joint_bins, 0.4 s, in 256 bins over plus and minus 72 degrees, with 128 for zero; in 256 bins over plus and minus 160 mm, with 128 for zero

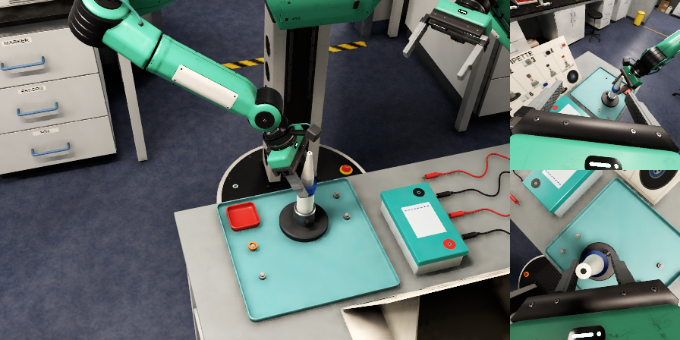R joints 103 46 -127 118 -106 34 19, 537 -145 148, 25 40 -88, 85 -52 0, 55. L joints 47 38 -24 135 -114 80 15, 512 107 422, 54 -68 -49, -79 -61 -3, 110. Torso joints 702. Camera 1448 -444 1191, -67 14 -73, 20 98 0

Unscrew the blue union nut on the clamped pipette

116 124 143 137 89 165 217 127 128 128 128 128 128 128 128 255 126
